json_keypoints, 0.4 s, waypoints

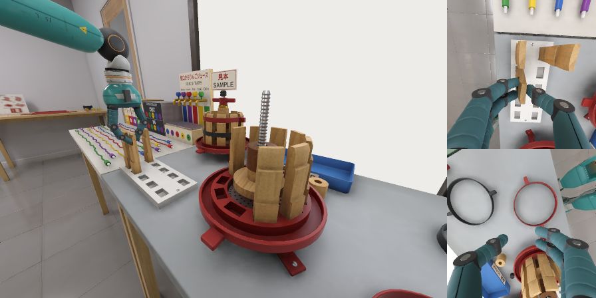R 386 -144 214, 0 0 -100, -82 57 0, 44, tips 0 -31 145, 12 30 146, -12 30 147. L 455 490 134, 0 1 -100, 97 -25 0, 9, tips 0 14 146, 12 -12 148, -12 -12 147. Base. Head 27 20. Camera 191 42 252, 84 43 -34, 45 -89 0
{"right": {"points": [386.1, -143.5, 334.2, 412.7, -162.0, 214.3, 359.8, -125.6, 214.1], "thumb": [0.0, -31.0, 145.3], "index": [11.5, 30.2, 146.3], "middle": [-11.5, 30.5, 146.8]}, "left": {"points": [455.0, 489.1, 253.8, 468.5, 486.3, 133.8, 440.8, 493.4, 133.9], "thumb": [0.0, 13.9, 146.2], "index": [11.5, -11.5, 147.6], "middle": [-11.5, -12.0, 147.2]}, "base": [0.0, 0.0, 0.000], "head": [0.470, 0.346]}

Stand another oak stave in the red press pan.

{"right": {"points": [386.5, -143.2, 334.0, 413.5, -162.0, 214.0, 359.9, -125.2, 213.9], "thumb": [0.0, -31.6, 145.1], "index": [11.5, 31.1, 146.4], "middle": [-11.5, 30.7, 147.0]}, "left": {"points": [455.4, 488.1, 264.9, 464.8, 486.4, 144.9, 445.4, 491.4, 145.0], "thumb": [0.0, -18.2, 125.7], "index": [11.5, 13.9, 133.2], "middle": [-11.5, 11.5, 133.8]}, "base": [-0.2, -0.2, 0.000]}
